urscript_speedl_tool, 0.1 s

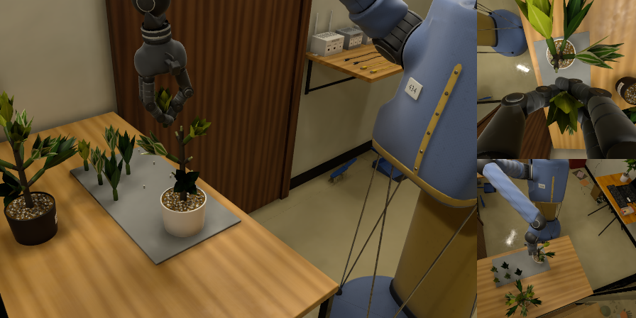R -140 466 938, 8 99 9, -88 11 -46, 0, tips 0 -5 174, 15 7 177, -15 5 176. Base. Camera 772, 2 53 85, 100 -4 0

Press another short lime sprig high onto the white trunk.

speedl(in_tool([-0.033, -0.002, 0.024, 0.00, -0.01, -0.13]), a=5)
rq_move(255)
set_thumb([0.000, 0.000, 0.000])
set_index([0.000, 0.000, 0.000])
set_middle([0.000, 0.000, 0.000])
set_base([0.000, 0.000, 0.00])
